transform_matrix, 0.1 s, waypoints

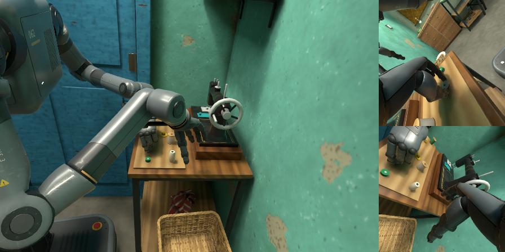R 519 -125 135, 30 -16 -94, 49 87 1, 96, tips 17 -13 122, 29 106 123, 6 107 125, -18 107 121. L 405 46 29, 23 -11 -97, 13 99 -8, 10, tips 16 -28 124, 25 -63 125, 6 -44 68, -13 -41 60. Base. Camera 332 -662 548, 26 82 -50, 96 -25 10
right matrix: -0.815 0.492 0.305 0.519 0.464 0.870 -0.163 -0.125 -0.346 0.009 -0.938 0.135; gripper: 0.096; thumb: 0.017 -0.013 0.122; index: 0.029 0.106 0.123; middle: 0.006 0.107 0.125; ring: -0.018 0.107 0.121
left matrix: -0.965 0.126 0.231 0.405 0.103 0.989 -0.108 0.046 -0.242 -0.081 -0.967 0.029; gripper: 0.010; thumb: 0.016 -0.028 0.124; index: 0.025 -0.063 0.125; middle: 0.006 -0.044 0.068; ring: -0.013 -0.041 0.060
base: 0.000 0.000 0.000

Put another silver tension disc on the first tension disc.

right matrix: -0.811 0.500 0.302 0.520 0.471 0.866 -0.168 -0.125 -0.346 0.006 -0.938 0.135; index: 0.029 0.106 0.124
left matrix: -0.964 0.126 0.233 0.406 0.103 0.989 -0.109 0.047 -0.244 -0.082 -0.966 0.035; gripper: 0.000; thumb: 0.017 -0.032 0.123; index: 0.024 -0.056 0.123; middle: 0.006 -0.044 0.067; ring: -0.013 -0.042 0.060
base: 0.000 0.000 0.001
